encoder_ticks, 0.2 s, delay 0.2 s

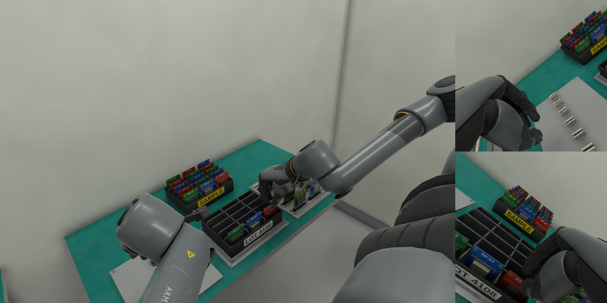R joints 69 36 -92 109 23 -66 94, 529 74 100, 8 4 -100, 96 26 9, 7, tips 16 35 124, 25 58 125, 6 58 125, -13 42 59. L joints -50 82 24 136 36 -48 63, 435 418 177, 7 2 -100, -97 -24 -8, 10, tips 16 -34 123, 25 -60 124, 6 -60 124, -13 -40 67. Torso joints 691. Camera 1 404 643, 79 -32 -52, -42 -90 -9
2837,2460,997,3293,2310,1301,3116,7,16,35,124,25,58,125,6,58,125,-13,42,59,1476,2980,2327,3601,2453,1497,2759,10,16,-34,123,25,-60,124,6,-60,124,-13,-40,67,691

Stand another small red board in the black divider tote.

2855,2563,1014,3300,2368,1374,3050,8,16,34,124,24,59,125,6,59,125,-13,40,65,1475,2979,2330,3601,2456,1496,2758,9,16,-34,123,25,-60,124,6,-59,124,-13,-40,67,690
